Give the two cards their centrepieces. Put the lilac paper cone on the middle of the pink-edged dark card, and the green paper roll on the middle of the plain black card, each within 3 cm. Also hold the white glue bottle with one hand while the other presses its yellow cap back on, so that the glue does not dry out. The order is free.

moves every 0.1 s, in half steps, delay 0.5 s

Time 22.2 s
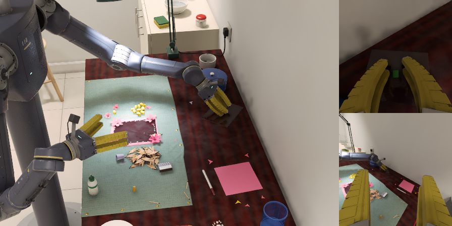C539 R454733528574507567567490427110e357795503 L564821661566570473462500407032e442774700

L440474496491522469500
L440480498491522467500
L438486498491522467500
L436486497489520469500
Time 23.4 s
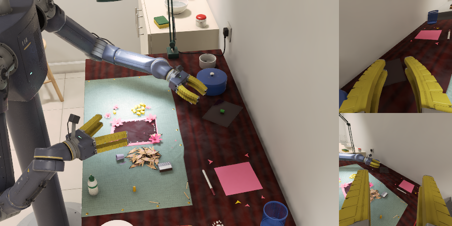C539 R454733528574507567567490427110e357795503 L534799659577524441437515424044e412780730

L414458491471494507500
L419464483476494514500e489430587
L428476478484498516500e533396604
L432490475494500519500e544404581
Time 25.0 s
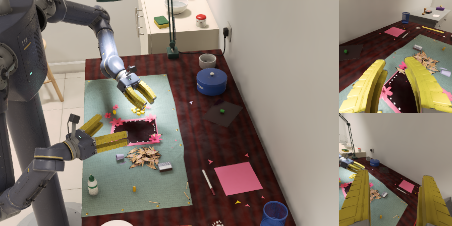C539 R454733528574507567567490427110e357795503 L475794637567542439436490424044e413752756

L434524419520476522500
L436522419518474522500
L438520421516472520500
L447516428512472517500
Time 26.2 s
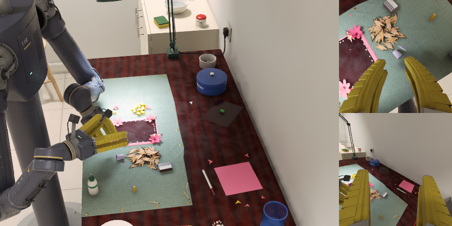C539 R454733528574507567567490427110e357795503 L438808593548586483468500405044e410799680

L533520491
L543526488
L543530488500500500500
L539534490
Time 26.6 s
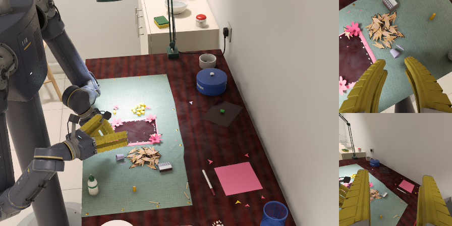C539 R454733528574507567567490427110e357795503 L437809591547587485470500404044e406801675

L531534493
L519530494
L515526495
L508520497
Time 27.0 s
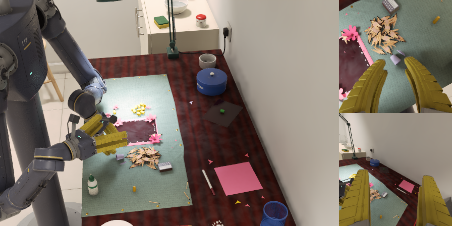C539 R454733528574507567567490427110e357795503 L444813589548587485471500404044e413798676

L506514499500500500500
L502508500
hold
hold
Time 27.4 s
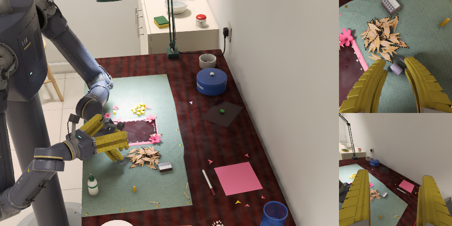C539 R454733528574507567567490427110e357795503 L450820588548587485471500404044e420794678

L500500500500500500474
hold
hold
hold
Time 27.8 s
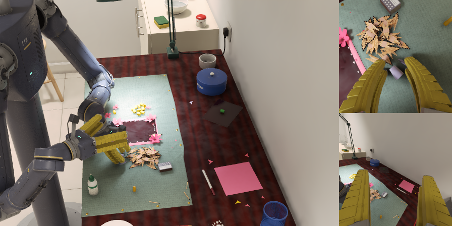C539 R454733528574507567567490427110e357795503 L451822587548587485471500404044e421793679

hold
hold
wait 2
L500498500
L500492500500500500496
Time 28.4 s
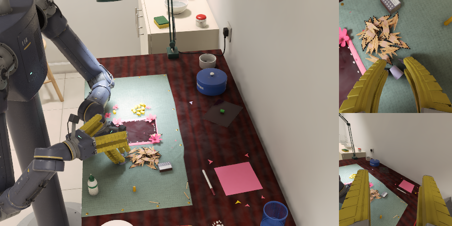C539 R454733528574507567567490427110e357795503 L451823587548587485471500404034e421793679

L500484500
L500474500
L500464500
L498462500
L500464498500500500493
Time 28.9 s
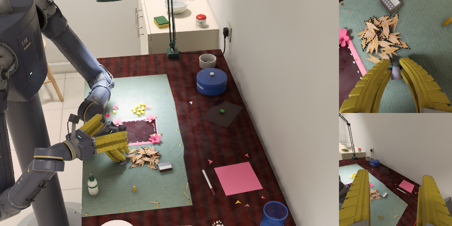C539 R454733528574507567567490427110e357795503 L451822587548587485471500404020e421793679

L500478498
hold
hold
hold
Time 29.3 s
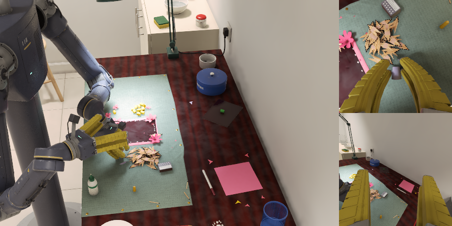C539 R454733528574507567567490427110e357795503 L451817588548587485471500404024e421794678

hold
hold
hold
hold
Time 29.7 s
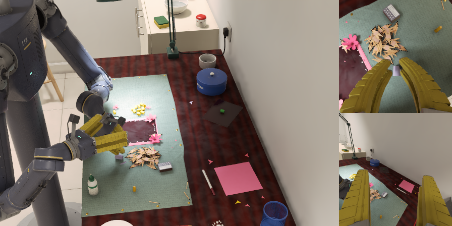C539 R454733528574507567567490427110e357795503 L451812587547587485471500404019e420794676

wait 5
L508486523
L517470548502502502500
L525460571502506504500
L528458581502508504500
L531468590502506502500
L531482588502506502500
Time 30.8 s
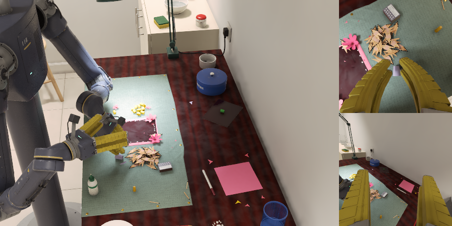C539 R454733528574507567567490427110e357795503 L451812587548587485471500404019e420794675

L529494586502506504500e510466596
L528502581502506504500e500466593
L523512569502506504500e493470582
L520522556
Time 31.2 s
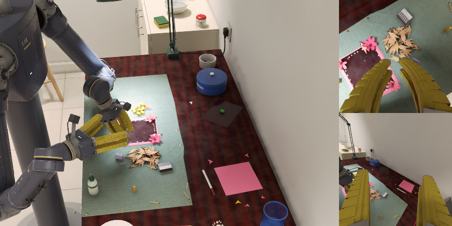C539 R454733528574507567567490427110e357795503 L456804603545588484467500406019e422792687

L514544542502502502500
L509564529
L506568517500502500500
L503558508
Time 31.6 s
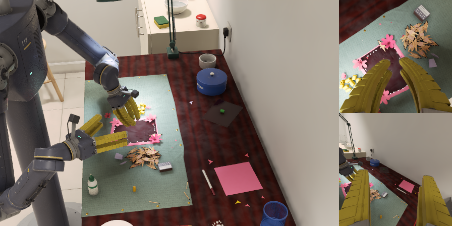C539 R454733528574507567567490427110e357795503 L461803619543589483463500407019e425785707

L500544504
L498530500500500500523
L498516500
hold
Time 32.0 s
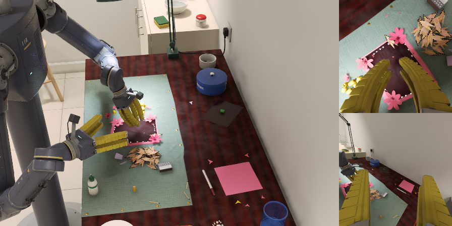C539 R454733528574507567567490427110e357795503 L465813629541590483461500408019e421782719

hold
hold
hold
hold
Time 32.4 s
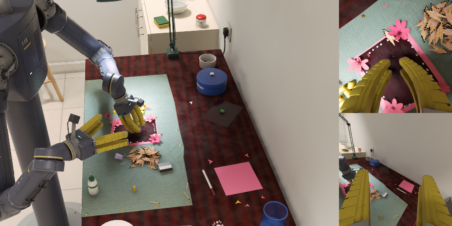C539 R454733528574507567567490427110e357795503 L465822629541590483460500408019e417782721

hold
L485478506e491502505
L466458515
L456450519
